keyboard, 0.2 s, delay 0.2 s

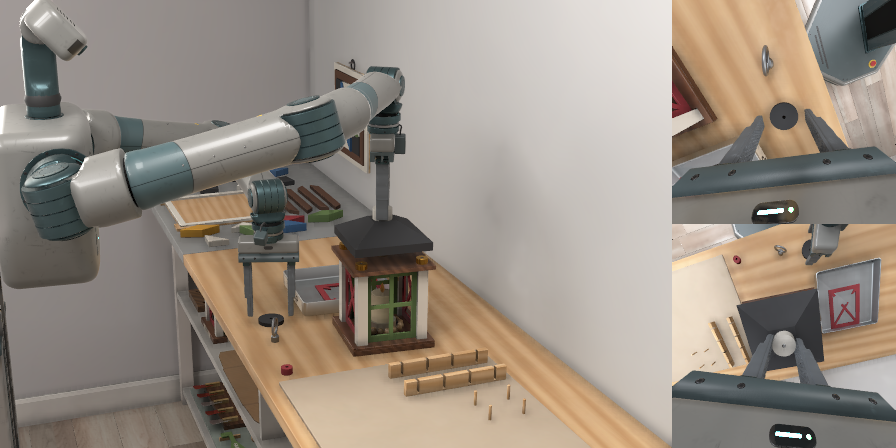R 91 639 2022, 0 100 0, 8 0 100, 40. L -149 887 2093, 0 100 0, -100 0 -2, 76. Base. Camera 918, 0 31 95, 100 1 0

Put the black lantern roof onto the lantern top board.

R> f5 x10
